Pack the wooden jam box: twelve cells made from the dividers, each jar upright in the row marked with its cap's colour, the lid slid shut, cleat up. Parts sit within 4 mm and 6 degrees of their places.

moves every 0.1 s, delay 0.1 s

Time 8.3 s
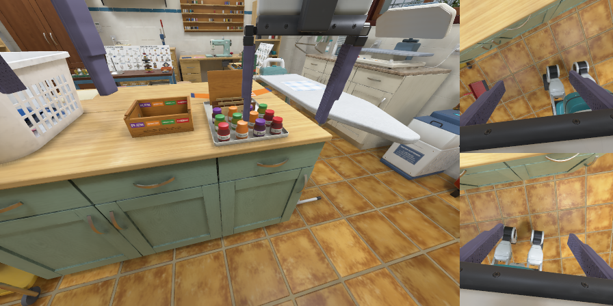C538 R524534320500600500600500493128e577481269 L440517308500600500600500493128e396479254 E504539

hold
R500498500 L500498500
R500494500e500494500 L500494500e500494500
R500488500e500487500 L500488500e500487500
R500482500e500482500 L500482500e500482500
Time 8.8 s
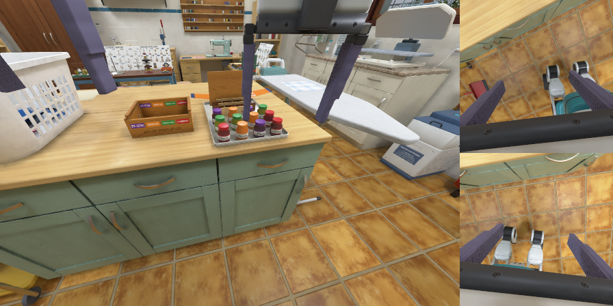C538 R524534320500600500600500493128e577482269 L440517308500600500600500493128e396480254 E504539

R500478500e499480500 L500478500e501479500
R500475500e499479500 L500475500e502478500
R500477500e499479500 L500477500e501479500
R500480500e500480500 L500479500e500480500
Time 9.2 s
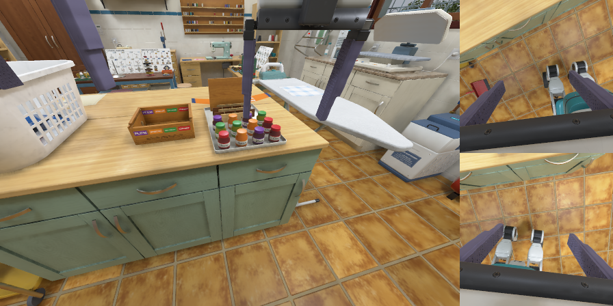C538 R524533320500600500600500493128e577482269 L440516308500600500600500493128e397480254 E504539

R500480500e500480500 L500480500e500480500
R500479500e500480500 L500480500e500480500
R500479500e500480500 L500479500e500480500
R500481500e500480500 L500481500e500480500
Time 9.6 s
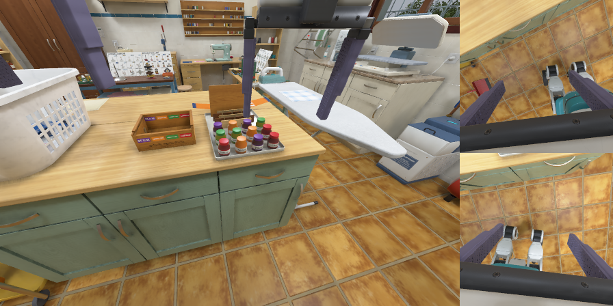C538 R524532320500600500600500493128e577482269 L440516308500600500600500493128e397480254 E504539

R500481500e500480500 L500481500e500480500
R500480500e500480500 L500480500e500480500
R500480500e500480500 L500480500e500480500
R500481500e500480500 L500481500e499480500
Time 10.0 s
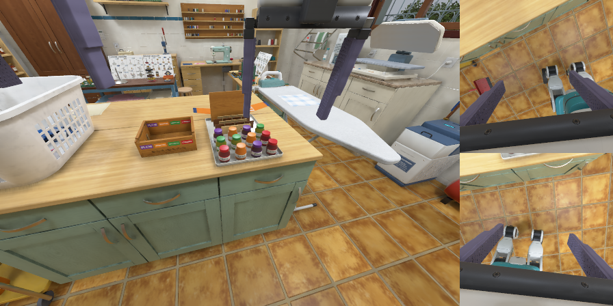C538 R524532320500600500600500493128e577482269 L440515308500600500600500493128e397480254 E504539

R500480500e500480500 L500480500e500480500
R500481500e500480500 L500481500e499480500
R500480500e500480500 L500481500e499480500
R500482500e501480500 L500482500e499480500
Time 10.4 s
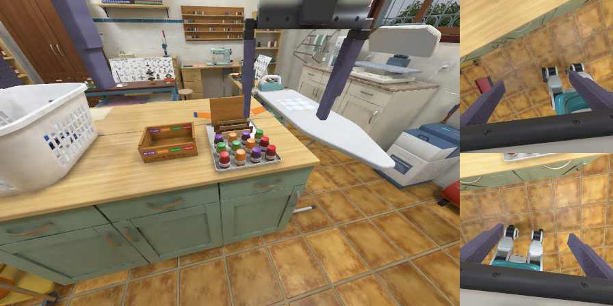C538 R524533320500600500600500493128e577482269 L440516308500600500600500493128e397480254 E504539

R500487500e502481501 L500486500e497482500
R500493500e502489501 L500493500e497489500
Re501497500
hold
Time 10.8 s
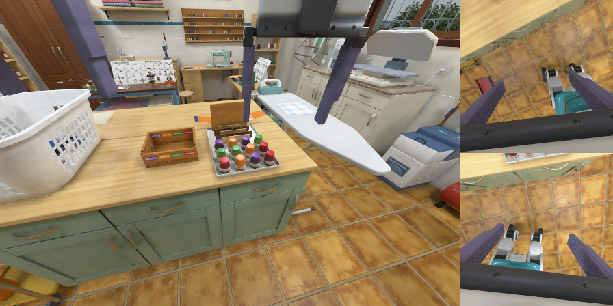C538 R524535320500600500600500493128e578482269 L440518308500600500600500493128e396479254 E504539

hold
R500499500
hold
B503500503
B511500511
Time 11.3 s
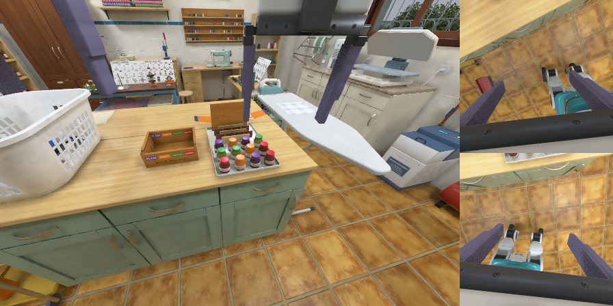C538 R524534320500600500600500493128e578481269 L440518308500600500600500493128e396479254 E504539

B522500522
L499501502 B534501533
R499501503 B545502543
B553503551
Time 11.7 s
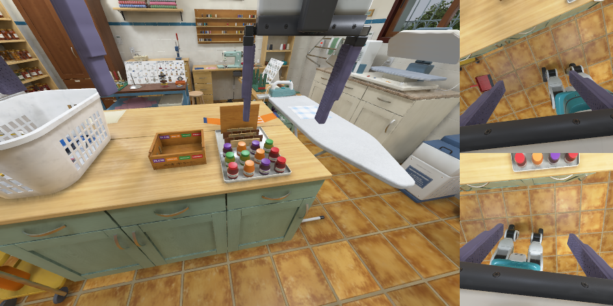C538 R524534320500600500600500493128e578481266 L440517307500600500600500493128e396479254 E504538

B559503558
L499500501 B563503562
B565504564
L499500500 B564504563
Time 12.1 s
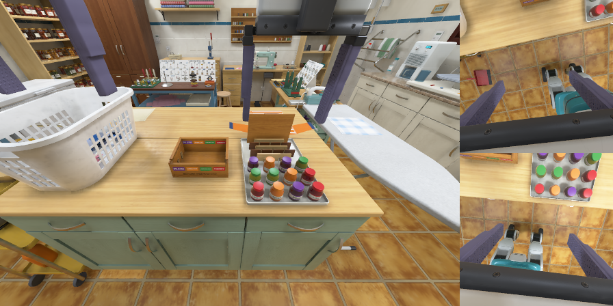C538 R524534320500600500600500493128e578481264 L440517308500600500600500493128e396479253 E504539

R498500500 B561504561
R499500499 B557503556
B550502550
B541502541
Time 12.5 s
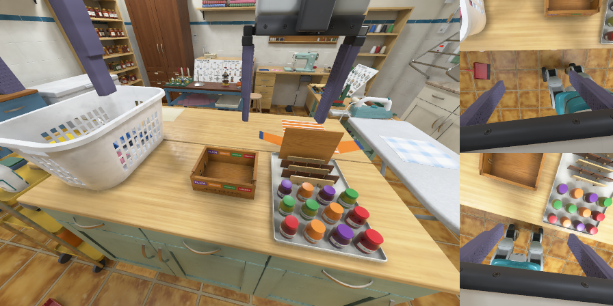C538 R524535320500600500600500493128e578481265 L440518307500600500600500493128e396479253 E504539

B531501531
L500499498 B520500520
R501499498 B509500510
R502499498 L502499499 B501500508
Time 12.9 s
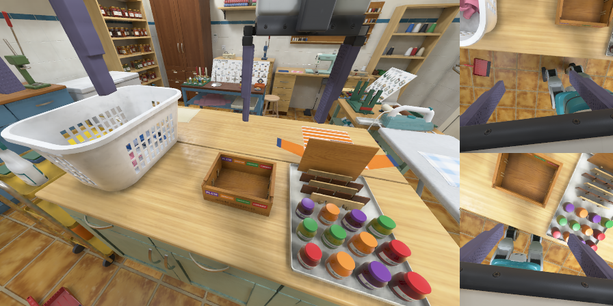C538 R524535320500600500600500493128e578481268 L440518307500600500600500493128e396479253 E504539

B499500518
R499499499 B500500533
R498500501 L498500500 B500500547
B500500558
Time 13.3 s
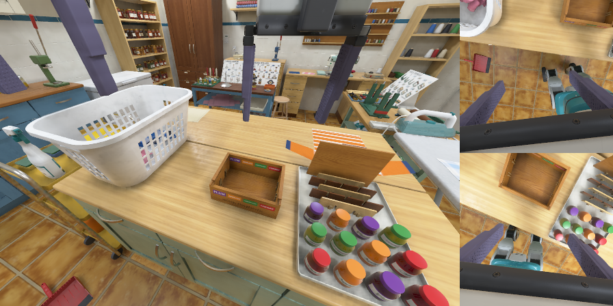C538 R524534320500600500600500493128e578482268 L440517308500600500600500493128e397479256 E504538

B501500566
B501500570
R499500501 B500500572
B500500571
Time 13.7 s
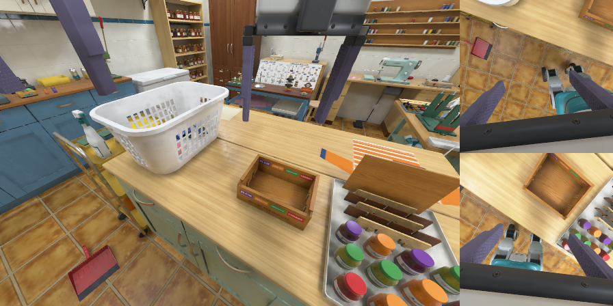C538 R524534320500600500600500493128e579481267 L440517307500600500600500493128e397479257 E504539

L499500499 B500500566
B500500558
L501500500 B500500548
R501500500 B500500535
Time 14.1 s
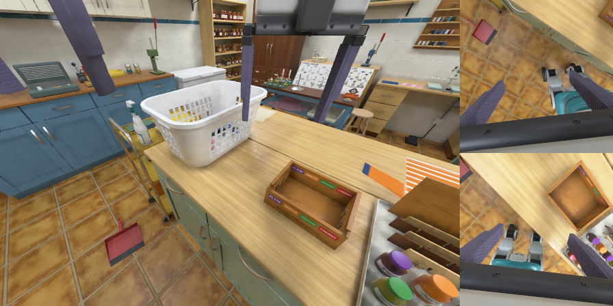C538 R524534320500600500600500493128e578482268 L440518307500600500600500493128e397479256 E504539

R502500499 B500500521
hold
L502500501
hold
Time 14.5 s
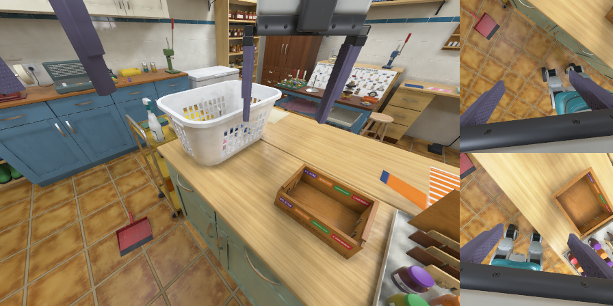C538 R524534320500600500600500493128e577482269 L440517307500600500600500493128e396479254 E504539

hold
R500500500
hold
hold
hold
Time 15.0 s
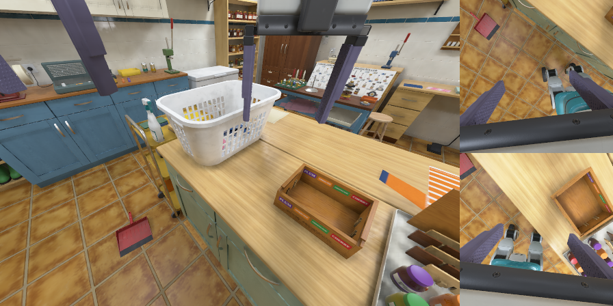C538 R524534320500600500600500493128e578482269 L440518308500600500600500493128e396479254 E504539

R499500500
R496501500500500502500
R493502501500499503500
R491504502501499505500e502500499
R488505502501498506500e503499498
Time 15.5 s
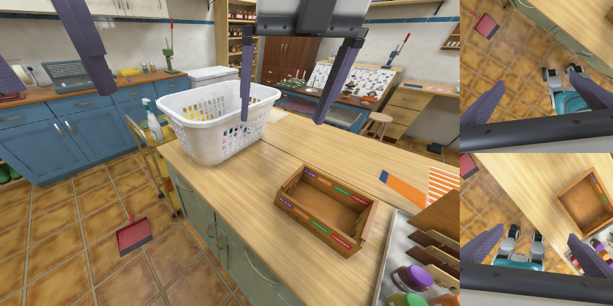C538 R523535320498600500600502494128e578482270 L440518308500600500600500493128e396479254 E504539

R485504501501498508500e504500498
R482505502501498509500e504501499
R479505503502499510500e505501499
R476504502502499512500e506501499
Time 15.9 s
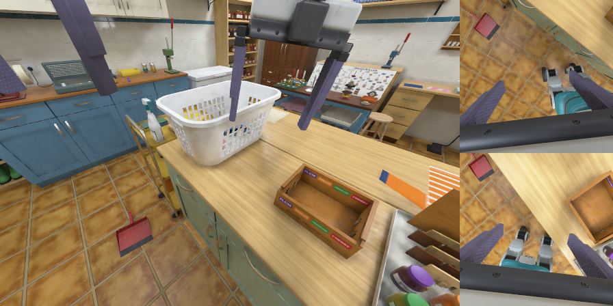C538 R516537321486599501599514497128e579482269 L440517308500600500600500493128e396479254 E504539

R474503502501499514500e507501499
R472502503502499515500e507502499
R471500504502500516500e508502498
R470498504502501517500e508502498
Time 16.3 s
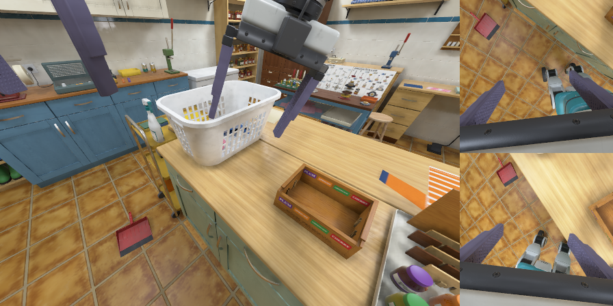C538 R505539322467594504594533499128e582483269 L440518308500600500600500493128e396479254 E504539

R469495505503502519500e509502498
R470493507503504520500e510503497
R472490509503505520500e510503498
R474487511503507520500e510503498
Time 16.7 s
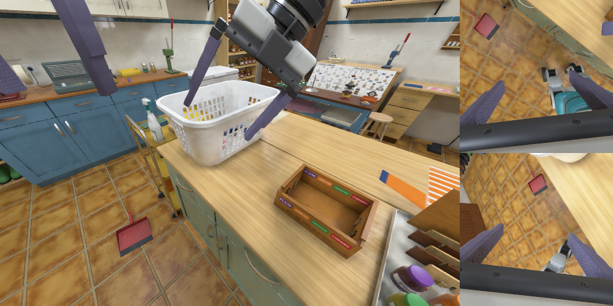C538 R492537324443582509582557497128e585483268 L440517308500600500600500493128e396479254 E504539

R477485514503509521500e511504498
R482483518503510521500e511504497
R488483521503512521500e511504497
R495482525503515520500e512504497
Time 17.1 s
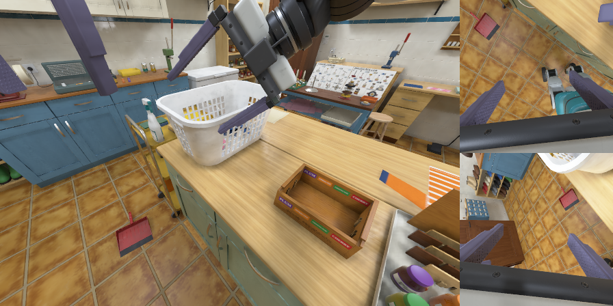C538 R482530331423560520560579492128e589485267 L440517308500600500600500493128e396479254 E504539

R502484529502518519500e512504497
R511486532502520518500e511504496
R520490534502522516500
R530494535501525515500
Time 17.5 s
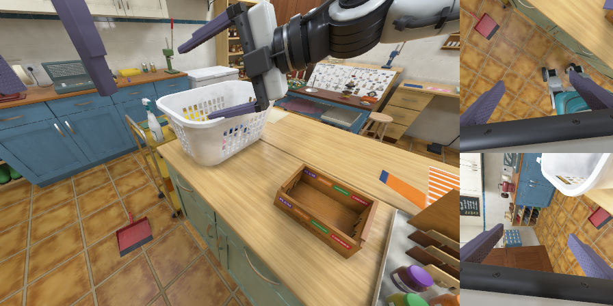C538 R482524343417536543531593483128e594487265 L440518308500600500600500493128e396479254 E504539

R539501534500527513500e511505496
R548507533499528510500e511505496
R558514530498530507500e511505496
R567519526497531506500e511505495
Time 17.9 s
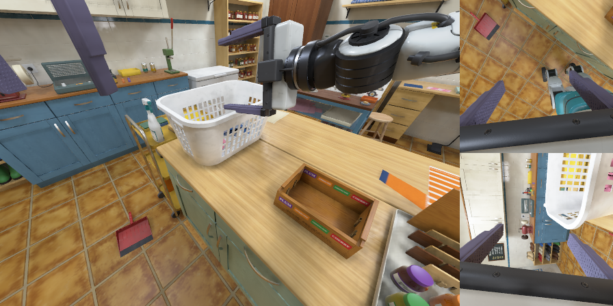C538 R499524357435521573504597476128e599489264 L440517308500600500600500493128e396479254 E504539

R577523521496533505500e510505495
R587524516494536505500e510506495
R599523512493540507500e511507495
R615518510492546512500e512509495
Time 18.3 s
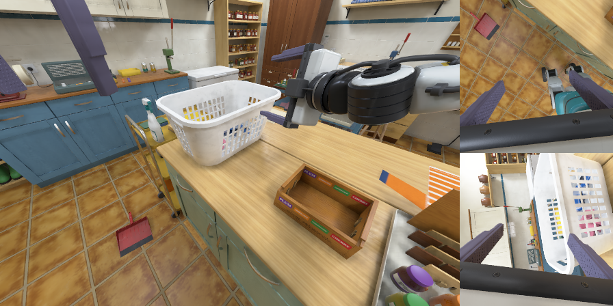C538 R532533367475522594483595473128e605492261 L440518308500600500600500493128e396479254 E504539

R637511507493554522500e515512494
R645503501498558532500
R632499493503556536500
R613499486507551535500e511511496
